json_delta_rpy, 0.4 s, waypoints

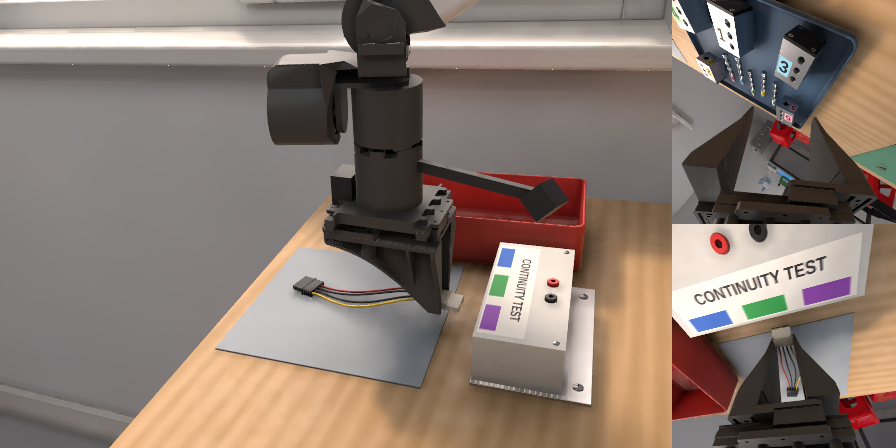R 371 -218 29, 2 1 -100, 5 100 1, 22. L 342 349 114, 44 -39 -81, 4 91 -42, 75. Camera 264 252 354, 35 -82 -46, -93 -35 -8

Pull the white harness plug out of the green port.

{"right": {"position": {"x": 1.4, "y": -0.2, "z": -0.2}, "rotation": {"roll": 0.0, "pitch": -0.3, "yaw": 1.6}, "grip": 0.23}}
